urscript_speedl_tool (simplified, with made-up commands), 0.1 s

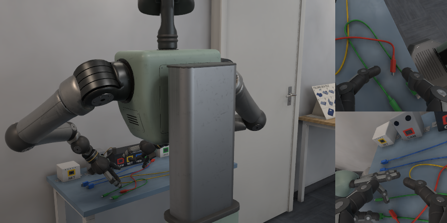R -182 509 1479, -85 50 18, 47 53 71, 39, tips 0 -29 145, 23 102 129, 0 27 147, -23 102 129. L -223 588 1388, 61 77 16, 21 4 -98, 34, tips 0 26 145, 23 -101 131, 0 -25 147, -23 -102 129. Base. Camera 1423, 0 20 98, 100 1 0

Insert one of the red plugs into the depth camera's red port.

right: speedl(in_tool([0.000, 0.000, 0.000, 0.00, 0.00, 0.00]), a=5)
right: rq_move(176)
right: set_thumb([0.000, 0.000, 0.000])
right: set_index([0.000, 0.000, 0.000])
right: set_middle([0.000, 0.000, 0.000])
right: set_ring([0.000, 0.000, 0.000])
left: speedl(in_tool([-0.026, -0.001, 0.053, 0.00, 0.00, 0.00]), a=5)
left: rq_move(188)
left: set_thumb([0.000, 0.000, 0.000])
left: set_index([0.000, 0.000, 0.000])
left: set_middle([0.000, 0.000, 0.000])
left: set_ring([0.000, 0.000, 0.000])
set_base([0.000, 0.000, 0.00])
